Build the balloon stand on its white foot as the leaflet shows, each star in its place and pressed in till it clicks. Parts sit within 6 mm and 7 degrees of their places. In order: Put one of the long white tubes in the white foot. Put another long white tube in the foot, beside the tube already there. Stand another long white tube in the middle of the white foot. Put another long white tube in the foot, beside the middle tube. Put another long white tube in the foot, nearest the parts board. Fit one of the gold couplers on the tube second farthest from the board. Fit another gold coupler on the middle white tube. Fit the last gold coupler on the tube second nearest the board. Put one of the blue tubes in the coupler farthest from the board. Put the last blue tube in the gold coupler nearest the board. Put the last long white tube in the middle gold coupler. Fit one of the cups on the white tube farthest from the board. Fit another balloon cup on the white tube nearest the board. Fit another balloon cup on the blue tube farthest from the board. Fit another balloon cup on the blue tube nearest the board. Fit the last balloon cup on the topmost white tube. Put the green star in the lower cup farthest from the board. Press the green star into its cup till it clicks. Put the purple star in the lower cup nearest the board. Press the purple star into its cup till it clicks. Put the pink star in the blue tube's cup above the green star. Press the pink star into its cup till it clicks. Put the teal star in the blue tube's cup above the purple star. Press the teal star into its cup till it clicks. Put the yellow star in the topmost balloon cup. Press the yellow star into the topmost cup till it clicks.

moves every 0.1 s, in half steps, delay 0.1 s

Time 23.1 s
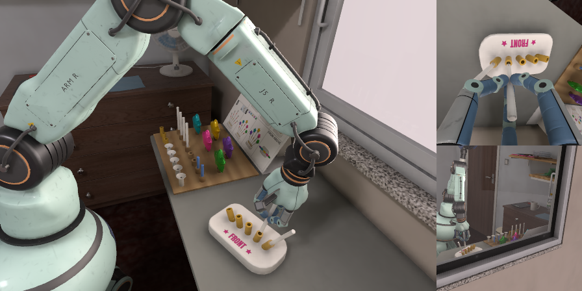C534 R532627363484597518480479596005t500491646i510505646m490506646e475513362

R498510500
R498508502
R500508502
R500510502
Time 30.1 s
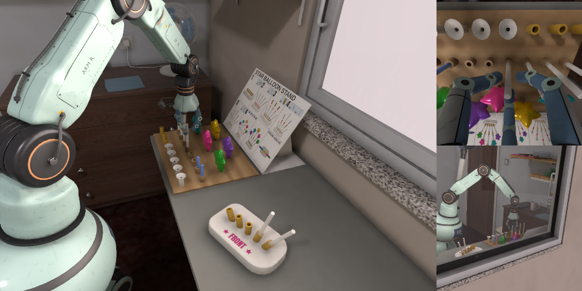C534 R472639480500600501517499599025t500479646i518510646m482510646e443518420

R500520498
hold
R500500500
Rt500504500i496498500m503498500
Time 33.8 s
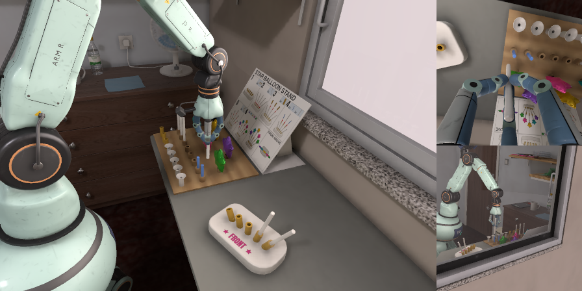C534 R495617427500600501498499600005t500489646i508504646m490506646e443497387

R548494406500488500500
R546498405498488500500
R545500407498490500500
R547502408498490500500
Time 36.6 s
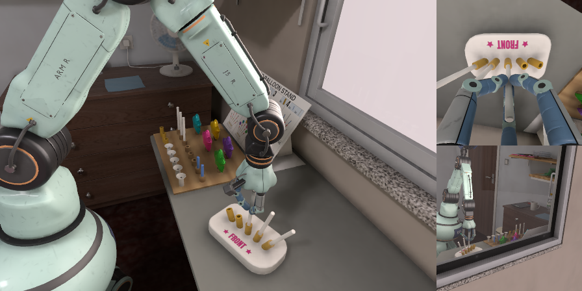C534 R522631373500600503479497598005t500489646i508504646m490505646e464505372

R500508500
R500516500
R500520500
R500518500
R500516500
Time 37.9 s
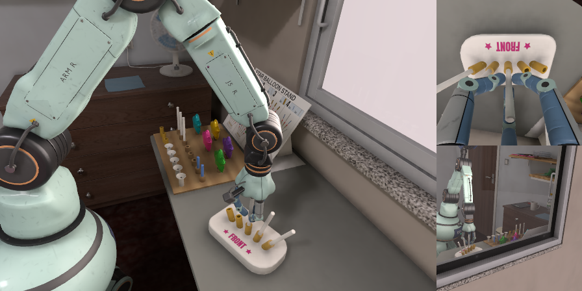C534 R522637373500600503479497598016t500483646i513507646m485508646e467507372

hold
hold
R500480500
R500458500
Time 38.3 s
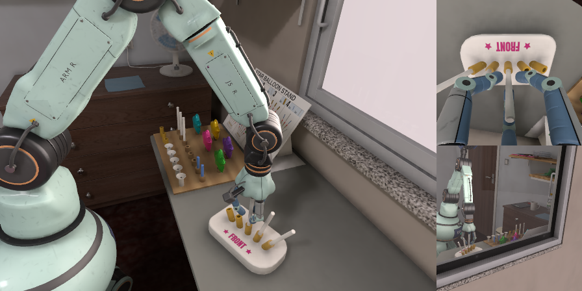C534 R522636373499600503479497598025t500480647i518510646m482510646e466507372

R500442498
R500434498
R500434498
R498442502
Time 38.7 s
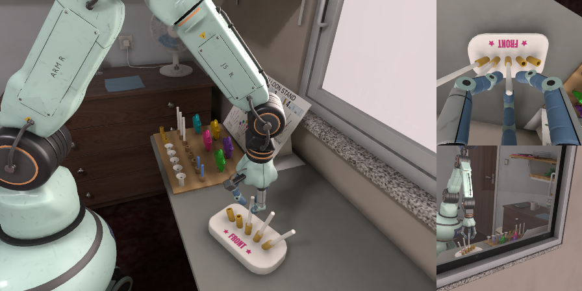C534 R522623373500600503479497598025t500480647i518510646m482510646e458501371

R492460517
R483474536500502500500
R473486559500504500500
R465492576500506500500
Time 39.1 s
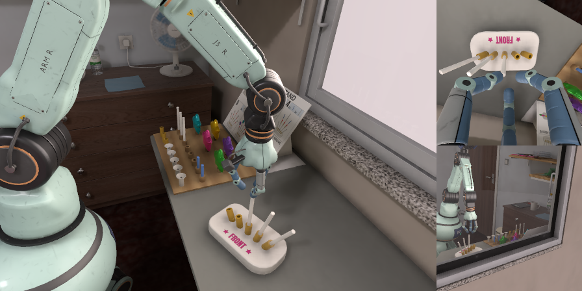C534 R520616377500600503480497598025t500480647i518510646m482510646e453498372

R459496587500506502500
R457500593500506502500
R456502595500508500500
R456502595500510500500
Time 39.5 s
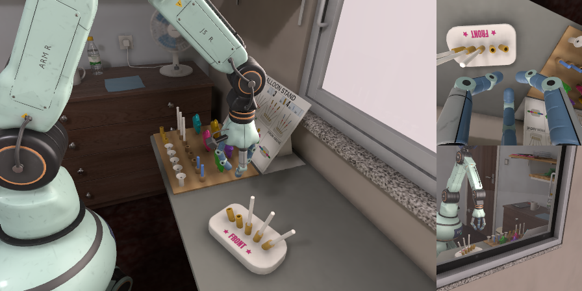C534 R512615395500600502484498599025t500480647i518510646m482510646e447496378

R457502593502510500500
R456502595502510500500
R456502595500510502500
R456502595500510502500
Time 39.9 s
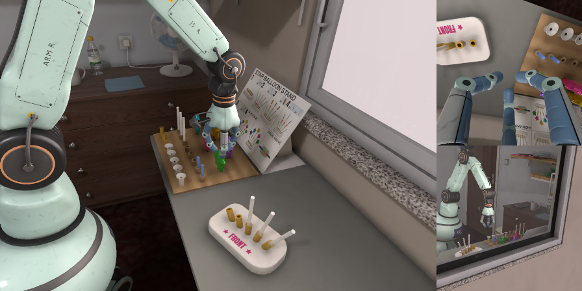C534 R502615416501600502492498600025t500480647i518510646m482510646e443496384

R458502595502510500500
R456502595502510500500
R456500597502510500500
R456500595502510500500
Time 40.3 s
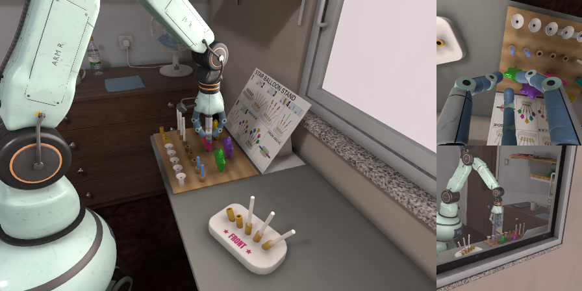C534 R491615440501600501500499600025t500480647i518510646m482510646e441499393

R456500597502512500500
R458500595500510500500
R456500595500510502500
R456502595502508502500
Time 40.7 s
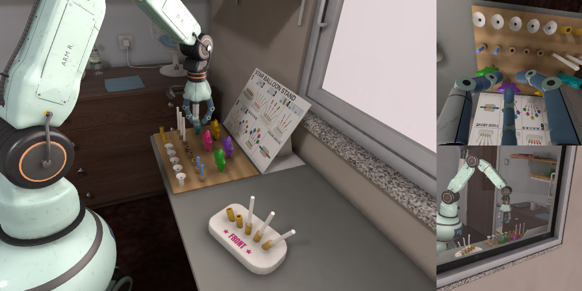C534 R483615458501600501508499600025t500480647i518510646m482510646e441502400

R456504595502508500500
R459506593502508500500
R462512583502506500500
R465520574500504500500
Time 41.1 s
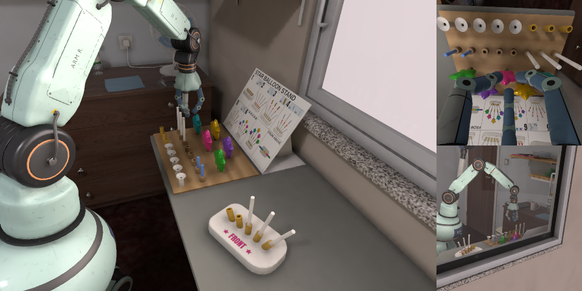C534 R472616481500600501515499599025t500480647i518510646m482510646e439511414

R477526549
R488528527502502500500
R496518512
hold
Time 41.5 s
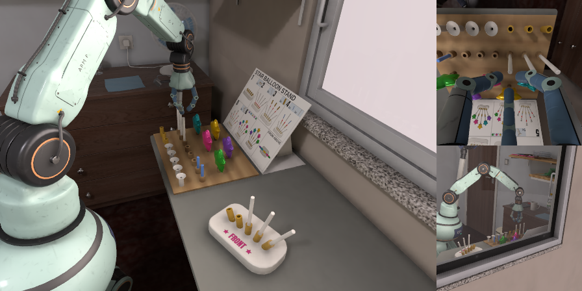C534 R467621490500600500517500599025t500480647i518510646m482510646e439515420

hold
hold
R500518498
R500536498
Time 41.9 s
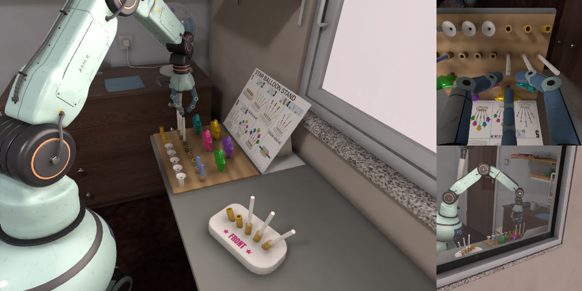C534 R467622491500600501517499599025t500480647i518510646m482510646e439516420

R502552500
R502558500
R500564500
R500560500500500500500
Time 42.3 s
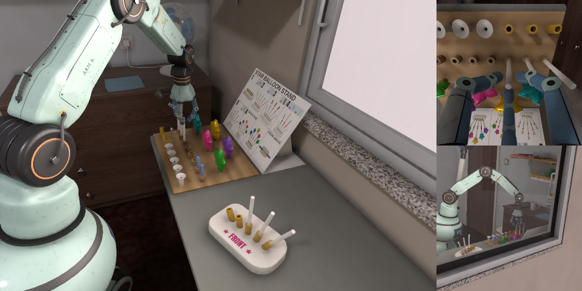C534 R468634491500600501517499599025t500480647i518510646m482510646e441520424

R500548500
R500536500
R500520500
hold
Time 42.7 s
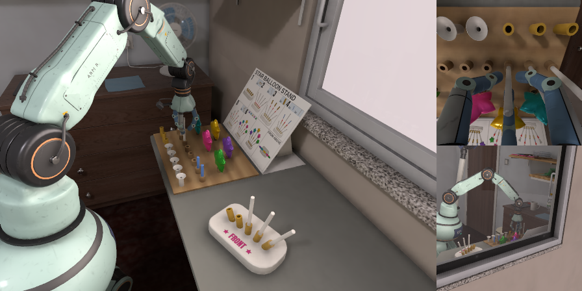C534 R467644491500600501517499599025t500480647i518510646m482510646e442526428

hold
Rt500505500i496498501m503499501
hold
Rt500506500i496498500m504498500
Rt500505500i495497500m505497500
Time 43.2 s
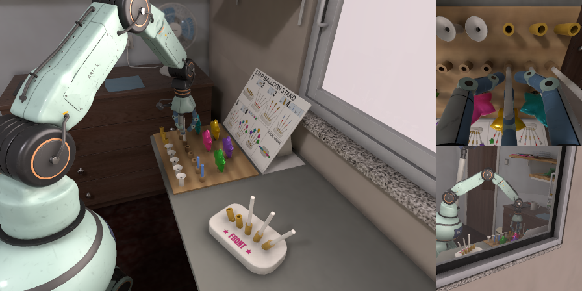C534 R467644491500600501517499599019t500484647i516509647m484509647e442526428

Rt500505500i495497500m505497500
Rt500505500i495497500m505497500
Rt500506500i494497500m505497500
Rt500502499i497499499m502499499
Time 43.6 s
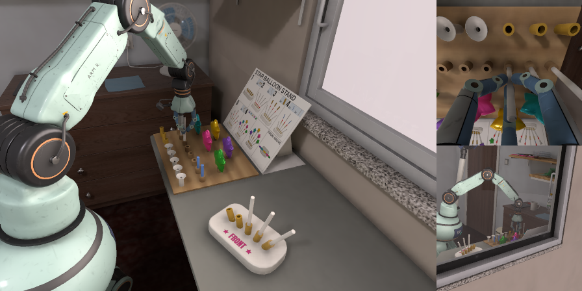C534 R467644491500600501517499599008t500490647i510506648m489506647e442526428

Rt500504497i493496496m507496496
Rt500507495i489494493m511494493
Rt500509495i488493492m512493492
Rm512494493
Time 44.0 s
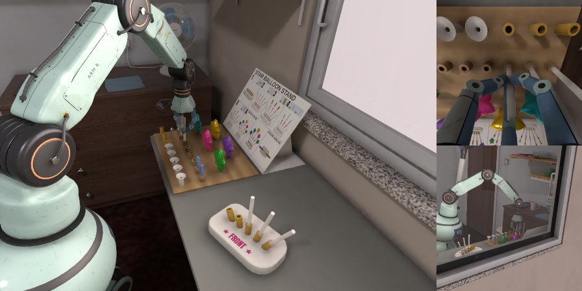C534 R467644491500600501517499599005t500490647i509505647m489506647e442526428

hold
hold
R500482500
R500464500
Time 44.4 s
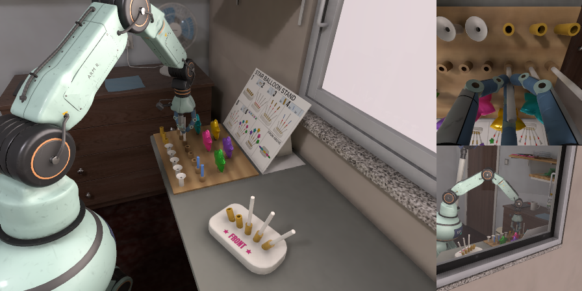C534 R468642491500600501517499599005t500491646i509505647m490505646e442525427

R502458498
R505462495
R515470480498498500500
R527476463
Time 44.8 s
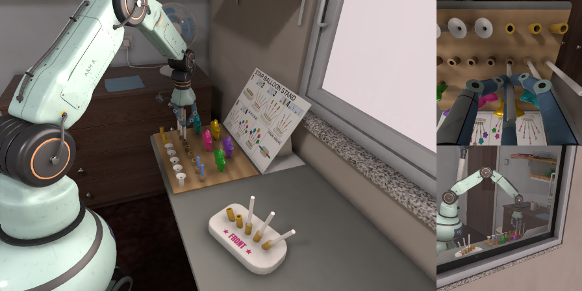C534 R468635490500600501517499599005t500491646i509505647m490505646e441522425

R538478443498496500500
R546476430496494497500
R550476420494492497500
R551476414494490497500
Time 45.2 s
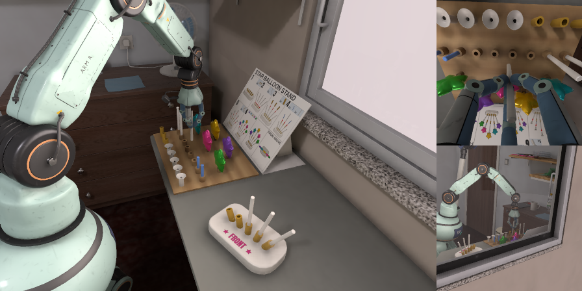C534 R477630477501600499513501599005t500491646i509505647m490505646e443515418

R549478410494490497500
R547478410492490497500
R545480409492490497500
R541482411492488497500
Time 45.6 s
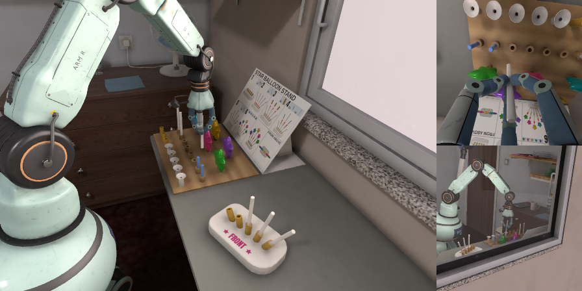C534 R488625457504600495505504600005t500491646i509505647m490505646e445508407

R539482411493488495500
R539484407493488495500
R538484404492488497500
R536486406492490497500
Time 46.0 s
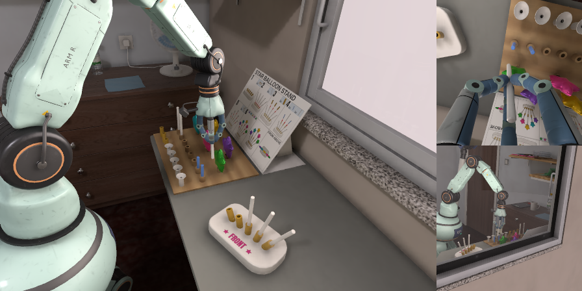C534 R498621434507599491495509599005t500491646i509505647m490505646e445501395

R534488404493490495500
R532490402493488495500
R530492403492488497500
R528494403492490497500
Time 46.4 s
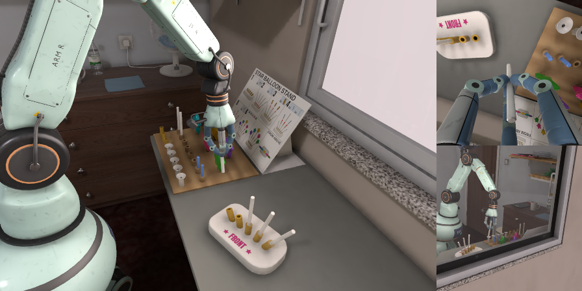C534 R504619415511599488488513598005t500491646i509505647m490505646e445498389

R526500403492492497500
R524506400492492497500
R521516412494494497500
R518524428496496497500
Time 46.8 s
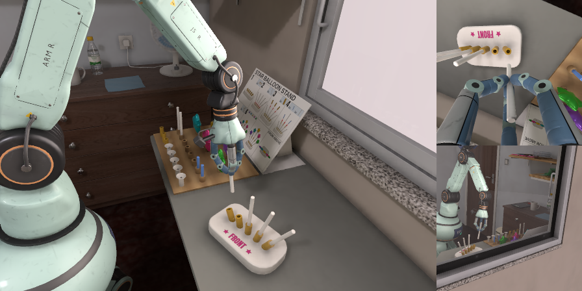C534 R510620394514598485482518597005t500491646i509505647m490505646e445496382

R513530453496496497500i490493494m512495494
R510532475
R504520488
hold
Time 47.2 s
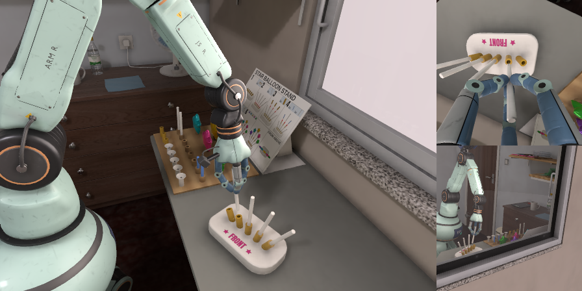C534 R512626385515597483480520596005t500491646i509505647m490505647e449498380

R500500502
hold
hold
hold
R503504496504500501500
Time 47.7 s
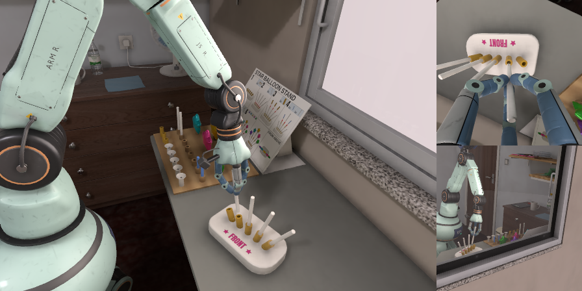C534 R513626385515597483480520596005t500491646i509505647m490505647e450498381

R503508494506498499500
R503512494506498499500
R503512494504500501500
R503512496
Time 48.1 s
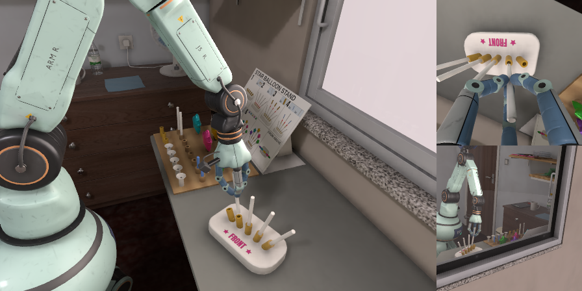C534 R513628384516598487479517596005t500491646i509505647m490506647e451498380

R500510498502500500500
R500508500
R500508498
R502508498
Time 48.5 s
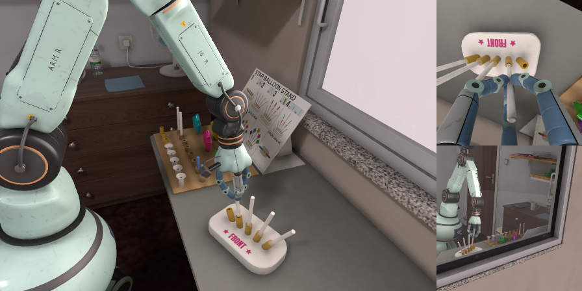C534 R513630383515598488479515597005t500491646i509505647m490506647e452499380

R502508498
R500506500
hold
R500500500
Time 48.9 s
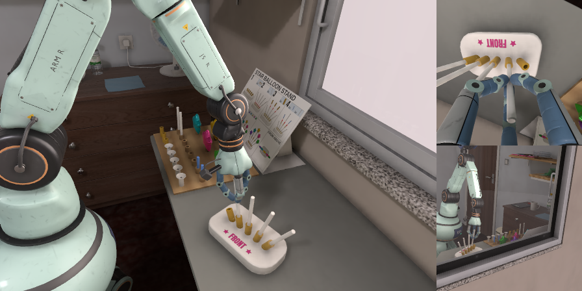C534 R514632383515598488479515597005t500491646i509505647m490506647e454500380

hold
R500502500
R500508498
R503514496
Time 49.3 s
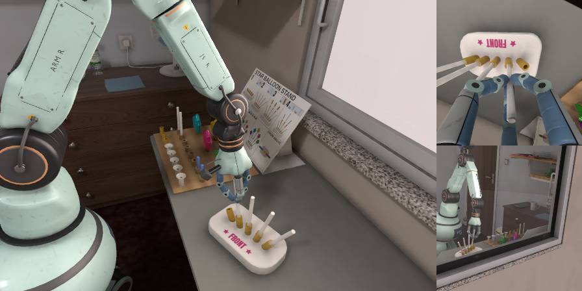C534 R514632383515598488479515597005t500491646i509505647m490506647e454500380

R505518497
R504518499
R502516498
R502514498t500506497i491495495m509496495
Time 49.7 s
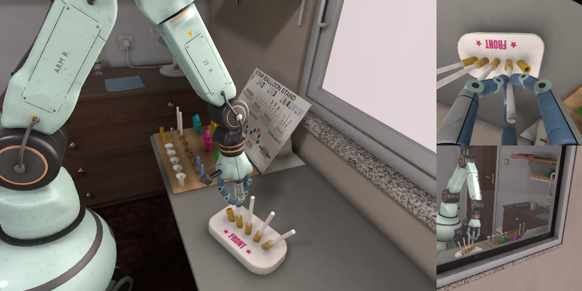C534 R514635383515598488479515597005t500491646i509505647m490506647e457502381

R500508498t500502499i497498499m503499499
Rt500499500i501501500m499501500
R500502498t500497500i503501500m497502500
Rt500495500i504502500m496502500
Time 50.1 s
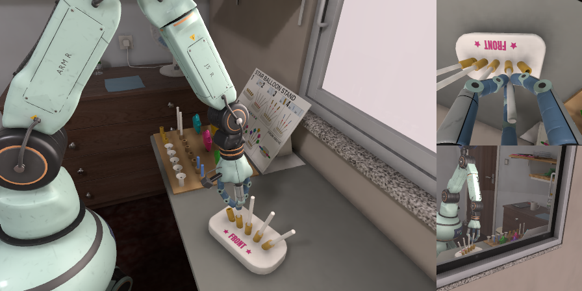C534 R514637382515598488479515597008t500490647i511506647m489506647e458503381

Rt500490500i508505500m492505500
Rm495503500
Rt500495500i504503500
hold
